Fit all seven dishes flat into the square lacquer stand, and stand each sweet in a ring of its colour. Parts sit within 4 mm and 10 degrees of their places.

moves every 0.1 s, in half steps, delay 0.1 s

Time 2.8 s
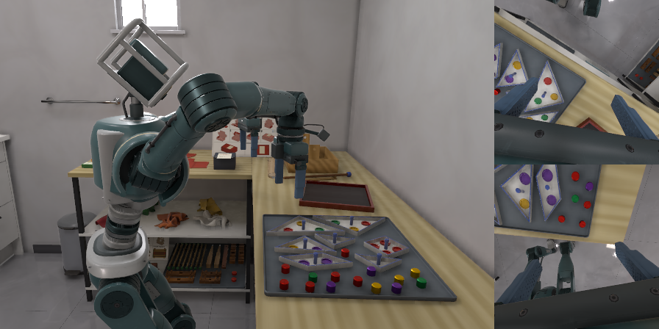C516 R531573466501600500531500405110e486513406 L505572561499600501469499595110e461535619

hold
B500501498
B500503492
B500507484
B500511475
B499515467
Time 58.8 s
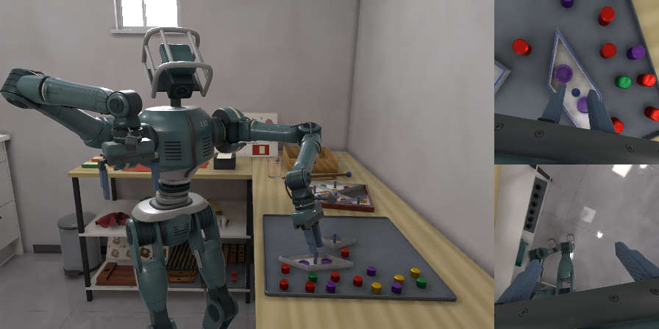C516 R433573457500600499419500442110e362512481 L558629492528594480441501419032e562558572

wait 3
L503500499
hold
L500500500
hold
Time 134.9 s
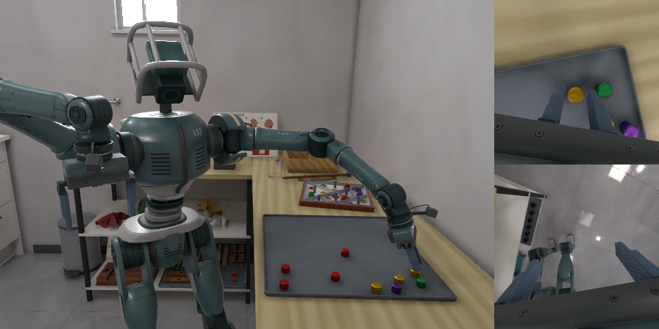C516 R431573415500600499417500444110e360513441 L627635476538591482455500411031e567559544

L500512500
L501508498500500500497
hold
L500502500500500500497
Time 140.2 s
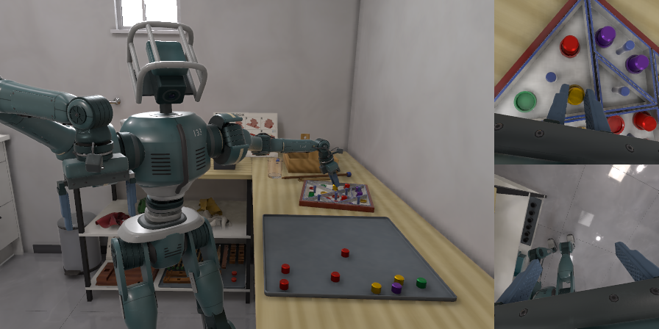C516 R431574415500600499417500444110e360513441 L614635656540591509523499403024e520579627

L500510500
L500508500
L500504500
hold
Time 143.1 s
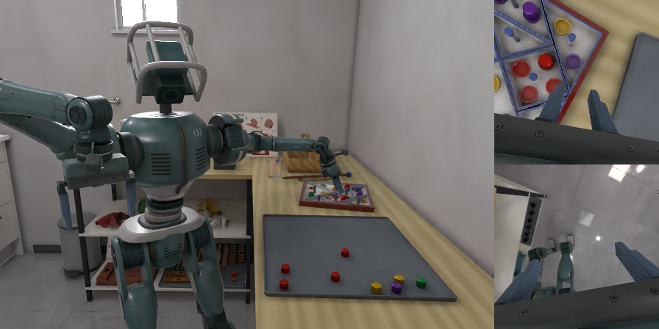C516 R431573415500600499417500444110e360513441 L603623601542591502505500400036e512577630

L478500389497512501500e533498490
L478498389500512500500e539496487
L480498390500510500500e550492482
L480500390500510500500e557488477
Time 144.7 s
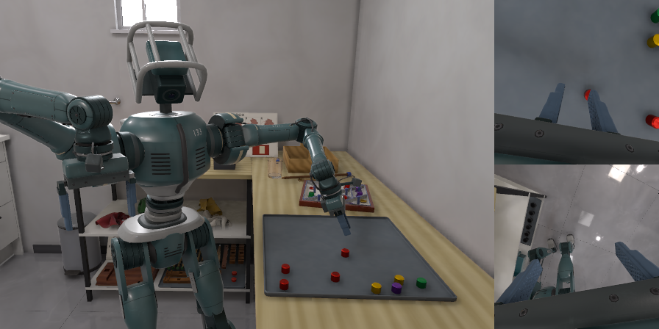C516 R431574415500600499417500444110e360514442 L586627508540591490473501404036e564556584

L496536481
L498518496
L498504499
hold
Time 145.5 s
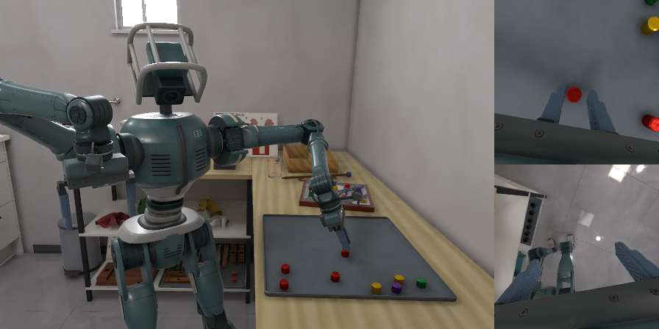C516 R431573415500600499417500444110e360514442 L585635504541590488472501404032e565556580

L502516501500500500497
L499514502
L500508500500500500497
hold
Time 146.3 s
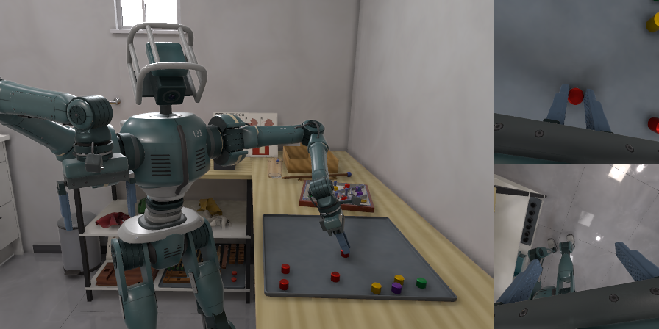C516 R431573415500600499417500444110e360514442 L585637504541590488472501404023e565557579

L501454506
L507430523
L509424549
L514438575
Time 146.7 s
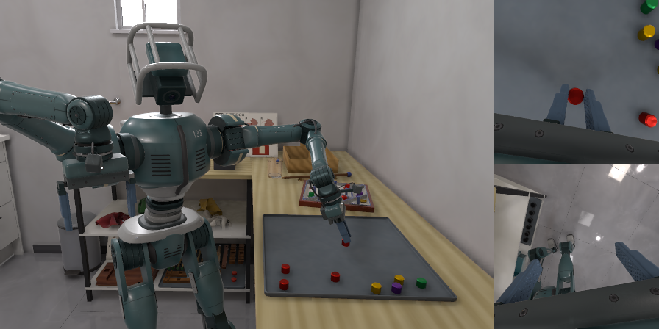C516 R431574415500600500417500444110e360514442 L586622511541591488471500404023e562557589

L517462592
L520482603
L519494605
L519498607
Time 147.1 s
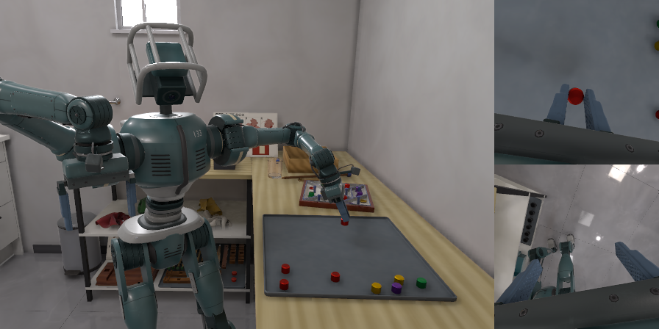C516 R431574415500600500417500444110e360514442 L590619530540591488471500404023e548565610

L519500607
L519502605
L519502605
L520500606
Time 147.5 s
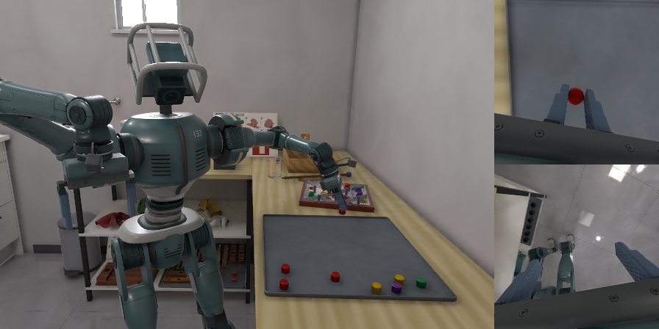C516 R431574415500600500417500444110e360514442 L594619556540591488471500404023e531571623

L519500607e424518537
L518500606e433518526
L519502605e441512522
L519502607e448506519
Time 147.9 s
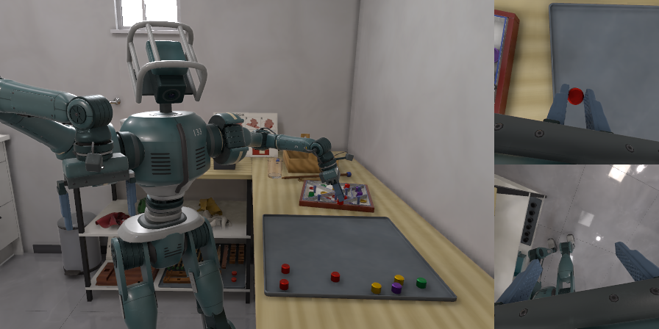C516 R431574415500600500417500444110e360513441 L598619578540591488471500404023e517574629

L519500607e455504514
L518500606e466504509
L518500606e475504505
L519500607e481502504
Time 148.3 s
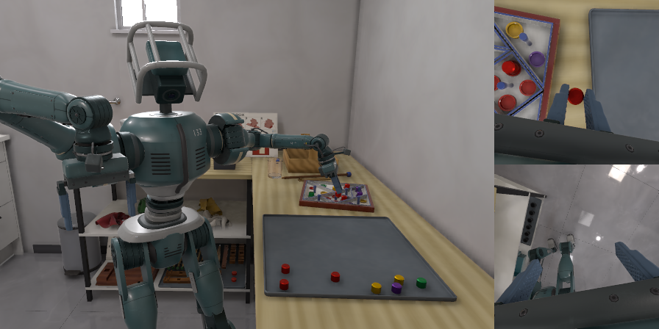C516 R431573415500600499417500444110e360513441 L601619598539591487471499404023e509575632

L519502607e489500502
L519504605e497500501
L519510605e506502499
L517524599e512508496
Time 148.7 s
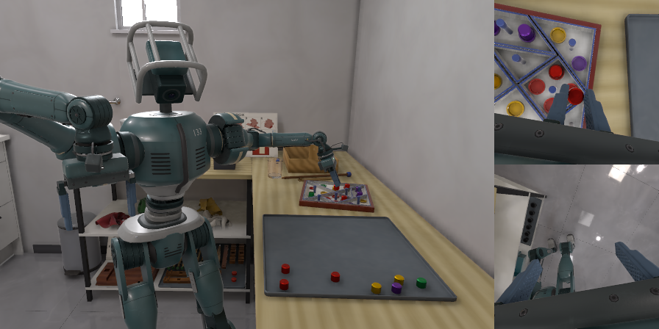C516 R431574415500600500417500444110e360513441 L605621621539591487471499404023e508575632

L515540588e519514493
L510548559
L505546529
L501528510
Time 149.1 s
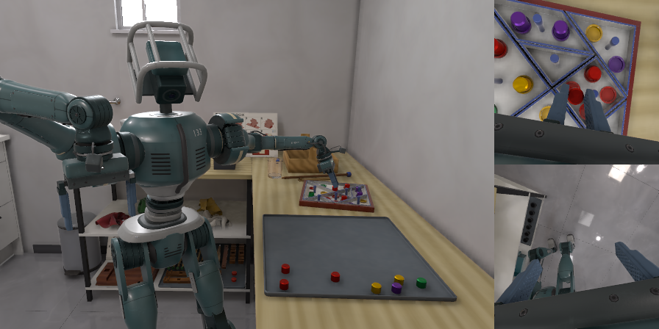C516 R431573416500600499417500444110e360513441 L607630634540591486471498404023e511578630

L501510503502500501500
L500500500
hold
hold
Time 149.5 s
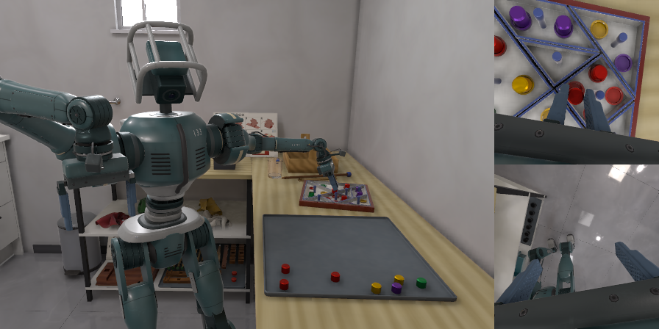C516 R431573415500600499417500444110e360513441 L607631634539591487471499404023e511578630

hold
L504506498
L508514498
L508514498
L504512498
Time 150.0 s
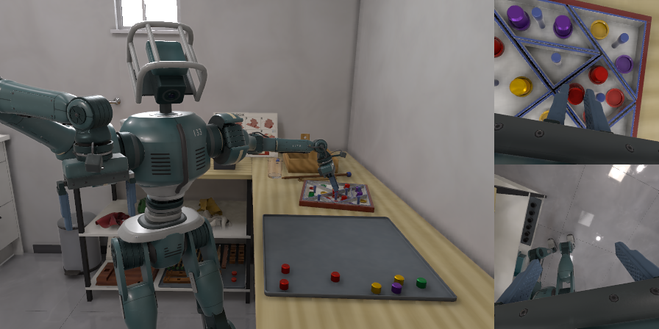C516 R431574415500600499417500444110e360513441 L608633634539591487471499404023e513579630

L501510498
L500510500
L500510500
L500508500
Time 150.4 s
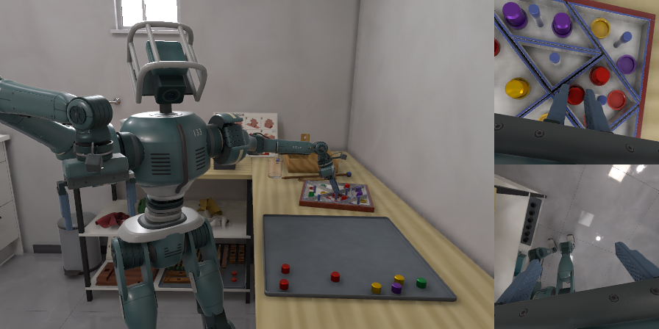C516 R431573415500600499417500444110e360513441 L609635634539591487471499404023e513579629

hold
hold
L500500500500500500505
hold
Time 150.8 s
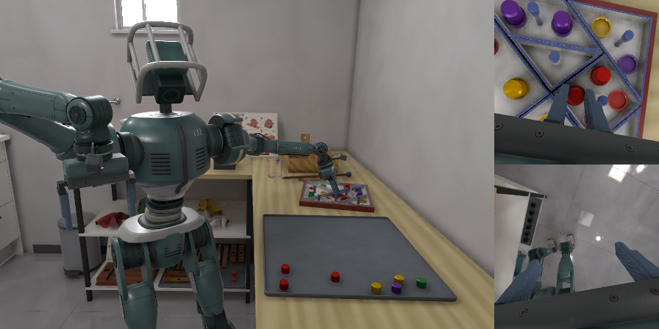C516 R431574415500600499417500444110e360513441 L609636634539591487471499404028e513580629

hold
hold
L500496500
L500478496
L500456486e495490504
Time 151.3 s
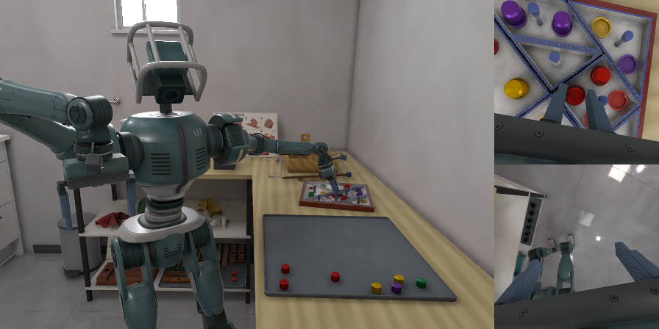C516 R431573415500600499417500444110e360513441 L609634633539591487471499404028e513579630

L499448454500506500500
L498452421500512500500
L501468398500514500500
L499484390498516499507e508498498
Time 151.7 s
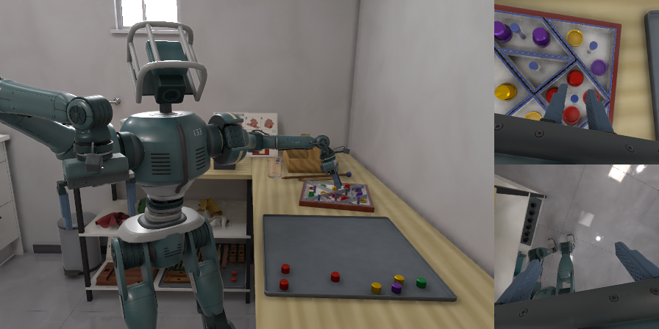C516 R431574415500600499417500444110e360513441 L608624616538591484463500407029e512575631

L497496389498516499500e512502496
L497500389500516500500e521502492
L498500387500516500500e530498491
L498498387498516499500e534496488
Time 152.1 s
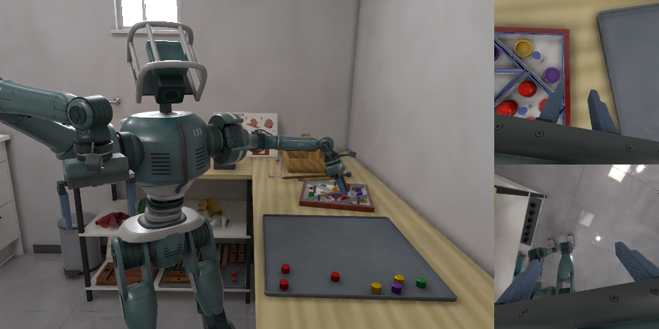C516 R431574415500600499417500444110e360513441 L608624595537591481454500411035e516576629

L498500387497516501500e540494485
L498500387499516502500e544492483
L497500389500516500500e549490479
L497498389500516500500e551488476
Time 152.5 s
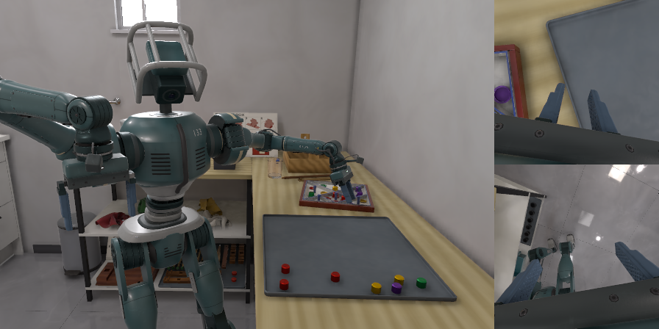C516 R431574415500600499417500444110e360513441 L608624572534591476444500417035e526574626

L497498389500516500500e558486468
L499498390500516500500e561482463
L499500390498516499500
L497500389497516501500
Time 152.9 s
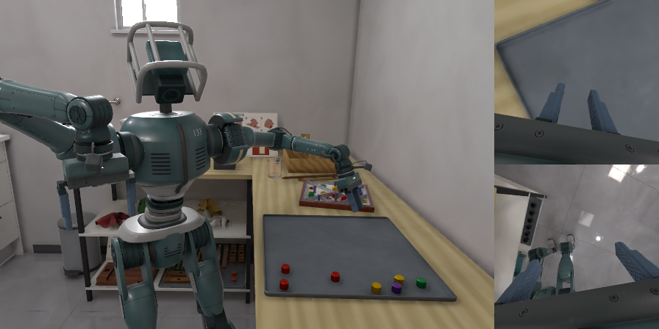C516 R431573415500600499417500444110e360513441 L608623548532591473435500424035e539570618

L497500389499516502500
L497500389500516500500
L497500389500516500500
L496500391500516500500
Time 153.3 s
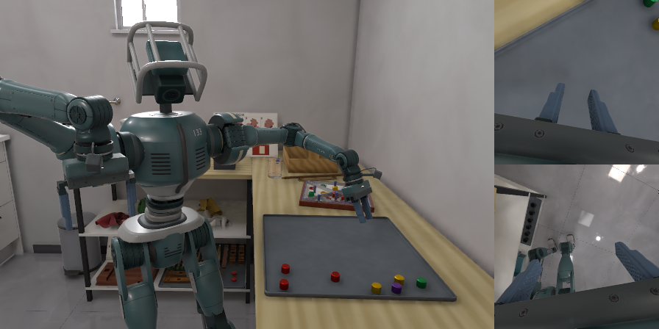C516 R431574415500600499417500444110e360513441 L607623521527591469425500434035e553562604

L499498390500516500500
L499498390500516500500
L499498390498516499500
L499500390498516499500
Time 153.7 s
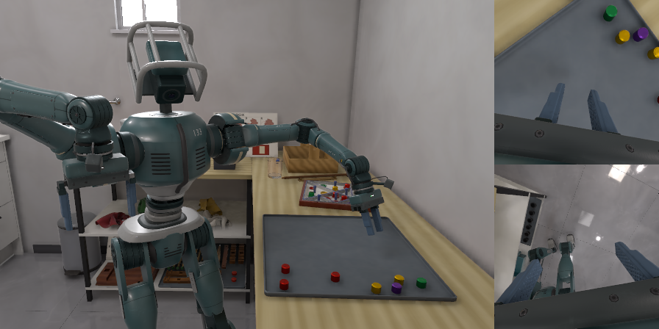C516 R431574415500600499417500444110e360513441 L607623501524591466419500442035e563555586

L499500390500516500500
L499498390500516500500
L499502390500514500500
L499508390498514499500
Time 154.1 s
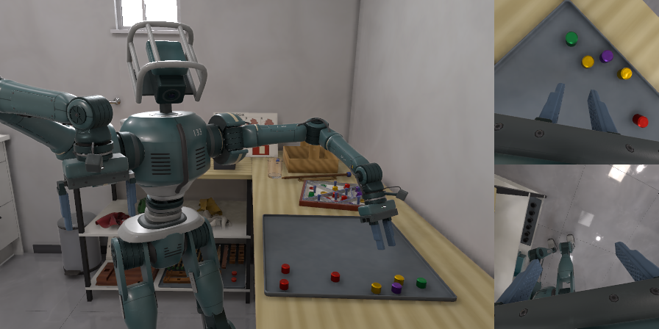C516 R431573415500600499417500444110e360513441 L607623477520591464413500451035e568553564

L497522396499514497500
L498536406501514498500e491518402
L499546438500510500500e491522425
L501544469
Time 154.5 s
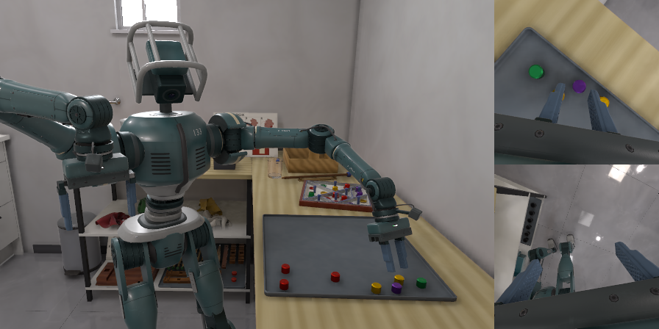C516 R431574415500600500417500444110e360513441 L606631457516591462408500460035e567557543

L503528492
L501508498
hold
hold
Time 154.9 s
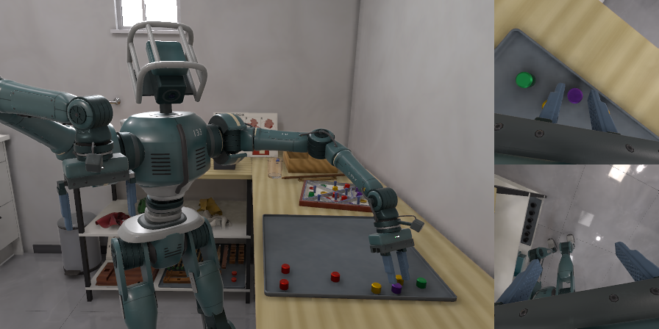C516 R431573415500600499417500444110e360513441 L606634456516591462408500460035e566559542

L502500501
hold
L500502500500500500497
L500508500500502500496
L500512500
L500516500500500500497
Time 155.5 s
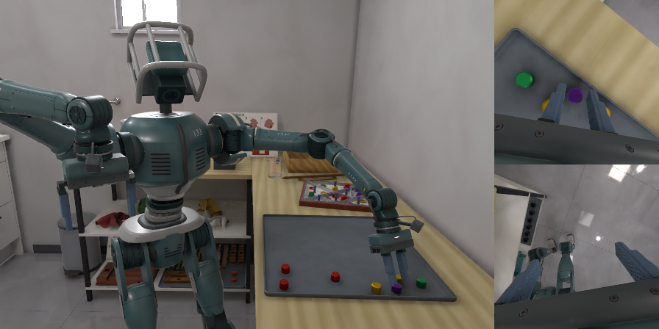C516 R431574415500600499417500444110e360513441 L606635457516591462408500461031e566560541

L500514500
L499512502500500500497
hold
L500502500500500500497
